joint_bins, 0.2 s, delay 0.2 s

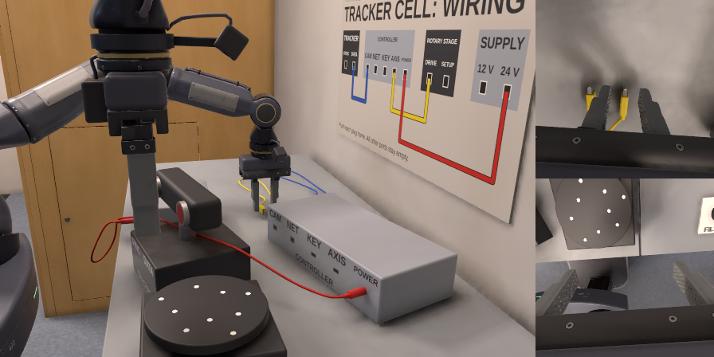R joints 5 2 15 101 -20 82 14, 373 -243 262, 0 0 -100, 0 -100 0, 110. L joints 21 59 28 55 -46 73 -78, 628 306 27, 0 0 -100, -100 -3 0, 32. Torso joints 524. Base. Camera 383 -676 415, 24 92 -30, 97 -25 0

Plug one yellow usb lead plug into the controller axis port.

128 128 128 128 128 128 128 255 128 128 128 128 128 127 128 74 128 128 128 128
